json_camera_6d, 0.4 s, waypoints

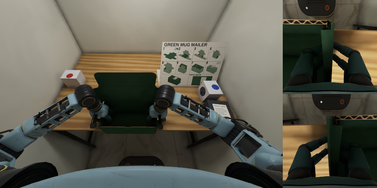R 73 136 571, -8 58 81, -100 -5 -6, 3, tips 19 -10 127, 19 9 127, -19 9 127, -19 -10 128. L -195 135 573, 7 58 81, -100 4 6, 2, tips 19 11 129, 19 -7 130, -19 -7 130, -19 11 130. Base. Head 0 54. Camera 1385, 0 -58 -81
{"right": {"position": [0.073, 0.136, 0.571], "rotation": [-0.010, 0.814, -0.580, -0.997, -0.053, -0.056], "gripper": 0.003, "thumb": [0.019, -0.010, 0.127], "index": [0.019, 0.009, 0.127], "middle": [-0.019, 0.009, 0.127], "ring": [-0.019, -0.010, 0.128]}, "left": {"position": [-0.195, 0.135, 0.573], "rotation": [-0.002, 0.814, -0.581, -0.998, 0.038, 0.057], "gripper": 0.002, "thumb": [0.019, 0.011, 0.129], "index": [0.019, -0.007, 0.130], "middle": [-0.019, -0.007, 0.130], "ring": [-0.019, 0.011, 0.130]}, "base": [0.000, 0.000, 0.000], "head": [0.000, 0.948]}

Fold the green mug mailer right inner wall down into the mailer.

{"right": {"position": [0.120, 0.102, 0.595], "rotation": [-0.007, 0.814, -0.581, -0.997, -0.052, -0.060], "gripper": 0.000, "thumb": [0.019, 0.013, 0.113], "index": [0.019, -0.022, 0.107], "middle": [-0.019, -0.019, 0.109], "ring": [-0.019, 0.027, 0.098]}, "left": {"position": [-0.146, 0.101, 0.598], "rotation": [-0.005, 0.814, -0.580, -0.998, 0.037, 0.060], "gripper": 0.000, "thumb": [0.019, -0.018, 0.111], "index": [0.019, 0.035, 0.092], "middle": [-0.019, 0.033, 0.093], "ring": [-0.019, -0.032, 0.094]}, "base": [0.000, 0.000, 0.000], "head": [0.002, 0.947]}
